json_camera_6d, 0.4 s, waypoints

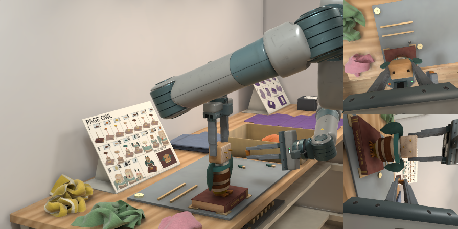R 274 134 1873, -83 10 55, -9 -99 5, 19. L 158 117 1800, 4 98 20, 52 -19 83, 72. Base. Camera 680, -3 -98 -20
{"right": {"position": [0.274, 0.134, 1.873], "rotation": [-0.555, 0.005, -0.832, -0.089, -0.995, 0.053], "gripper": 0.019}, "left": {"position": [0.158, 0.117, 1.800], "rotation": [-0.851, -0.075, 0.519, 0.523, -0.189, 0.831], "gripper": 0.072}, "base": [0.000, 0.000, 0.000]}

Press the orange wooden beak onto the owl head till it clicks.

{"right": {"position": [0.217, 0.149, 1.783], "rotation": [-0.531, 0.178, -0.828, -0.028, -0.981, -0.193], "gripper": 0.000}, "left": {"position": [0.157, 0.117, 1.800], "rotation": [-0.852, -0.075, 0.519, 0.523, -0.189, 0.831], "gripper": 0.061}, "base": [0.000, 0.000, 0.000]}
